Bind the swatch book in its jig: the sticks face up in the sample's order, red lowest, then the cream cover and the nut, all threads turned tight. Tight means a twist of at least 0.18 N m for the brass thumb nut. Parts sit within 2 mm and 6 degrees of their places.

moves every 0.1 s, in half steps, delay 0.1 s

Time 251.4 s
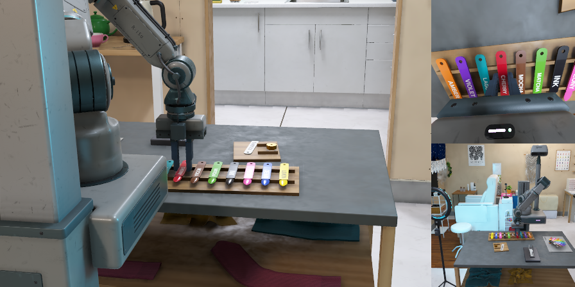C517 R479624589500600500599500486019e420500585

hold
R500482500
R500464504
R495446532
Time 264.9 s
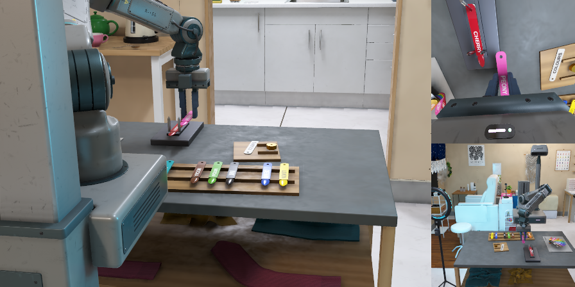C517 R479607650500600500598500482019e419517594

R455506576502502501500
R472502548
R488500523
hold
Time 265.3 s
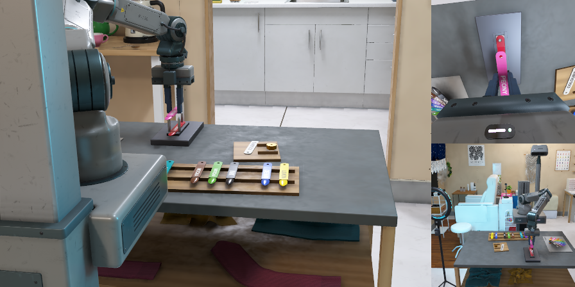C517 R469608666500600500598500481019e421525597

hold
hold
hold
hold
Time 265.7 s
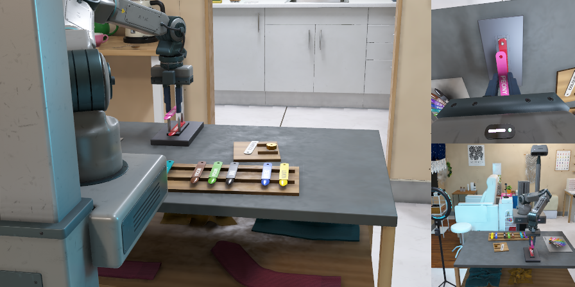C517 R468609667500600500598500481019e421526597

hold
R506500510
R509500519
R510504522
R509506519
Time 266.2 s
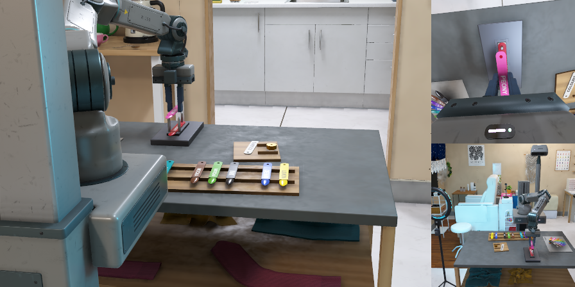C517 R470609670500600500598500481019e423527598

R506506513
R505506508
R501506503
R499504502
